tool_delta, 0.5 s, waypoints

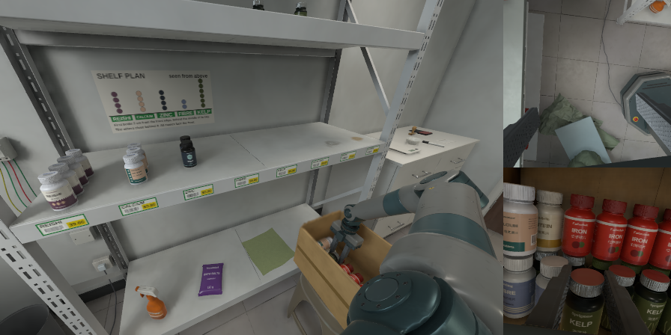R 400 778 575, -12 99 -5, 42 0 -91, 42. L -711 2 -101, 0 100 0, 76 0 64, 128. Base. Head -40 28. Camera 1107, 0 46 89, 100 0 0

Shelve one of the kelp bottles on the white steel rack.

R490427338510515468490 L500500500500500500500 B500500500
